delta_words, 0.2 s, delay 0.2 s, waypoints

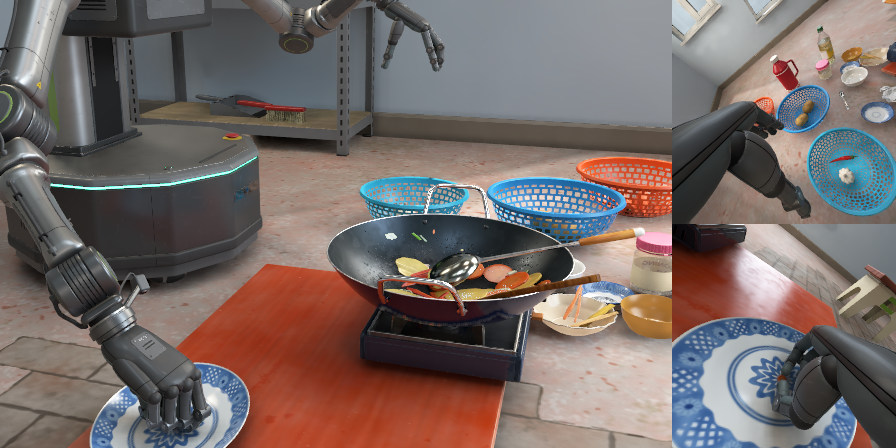R -229 615 922, 2 100 4, 90 0 -44, 2, tips 21 40 128, 22 66 130, 8 53 77, -12 49 70, -26 49 63. L 196 231 2014, 0 100 0, -96 0 30, 114, tips 18 13 147, 25 -124 148, 5 -125 149, -15 -125 145, -33 -123 122. Camera 652, 0 32 95, 100 0 0

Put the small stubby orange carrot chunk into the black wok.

R up 45 tipaway 0 close 2t500504498i500497498m500501499r499501499l500501499 L right 1 near 1 tipaway 0
